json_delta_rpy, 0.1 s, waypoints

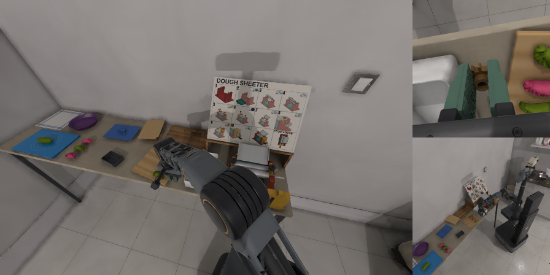R 233 531 73, 0 -1 -100, -35 94 -1, 17. Base. Head 33 44. Camera 9 212 669, 60 39 -69, 55 -84 0

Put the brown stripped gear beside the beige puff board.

{"arm": {"position": {"x": -1.2, "y": 6.7, "z": -45.7}, "rotation": {"roll": 0.1, "pitch": 0.1, "yaw": 0.0}, "grip": 0.00}, "head": {"pan": -0.5, "tilt": 0.0}}
